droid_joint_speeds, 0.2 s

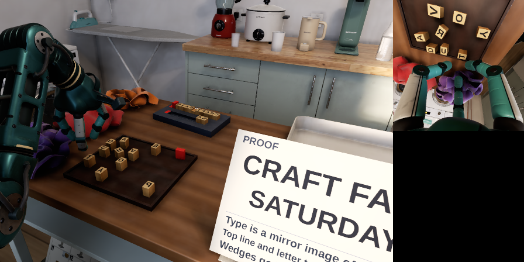R joints -26 1 137 -19 -98 -144, 389 129 81, 9 19 -98, -96 28 -4, 32, tips 0 -24 153, 21 12 153, -21 12 153. Torso joints 689. Base. Camera 1 -355 406, 79 39 -47, 45 -89 2

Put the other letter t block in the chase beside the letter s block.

[0.37, 0.25, -0.18, 0.44, -0.47, 0.33, 0.78, 0.000, 0.000, 0.000, 0.000, 0.000, 0.000, 0.000, 0.000, 0.000, 0.000, 0.000, 0.000, 0.00]
